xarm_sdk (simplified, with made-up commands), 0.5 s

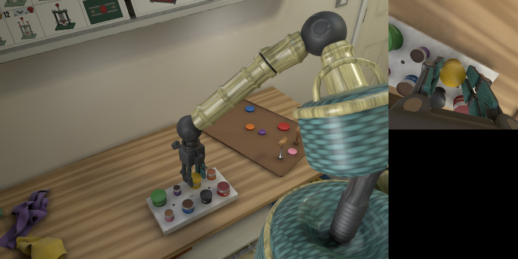R 586 141 78, 0 0 -100, 35 -94 0, 49. Camera -194 346 949, 75 -21 -63, -32 -94 -7
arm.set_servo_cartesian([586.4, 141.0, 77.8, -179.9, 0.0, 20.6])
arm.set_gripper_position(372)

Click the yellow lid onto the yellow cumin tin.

arm.set_servo_cartesian([586.2, 141.4, 61.4, -179.9, -0.1, 20.5])
arm.set_gripper_position(293)
